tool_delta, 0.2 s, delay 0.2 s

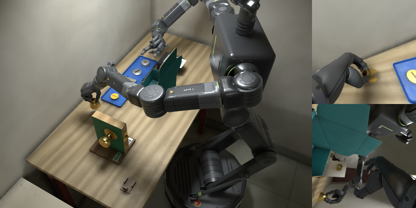R -38 905 1172, -66 19 -73, 64 -38 -67, 70, tips 17 -1 123, 18 101 125, 4 66 117, -10 41 66, -22 39 60. L -310 1032 976, 0 100 0, 98 0 -21, 15, tips 15 -29 124, 25 -58 125, 6 -59 124, -10 -42 56, -22 -41 51. Base. Camera 1939, 0 74 68, 100 0 0

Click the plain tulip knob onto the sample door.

R500500500500500500526t499489500i505505499m502541508r500500499l500500500 L500500500500500500485t503478493i497513495m500508496r499499499l500499500 B500500500
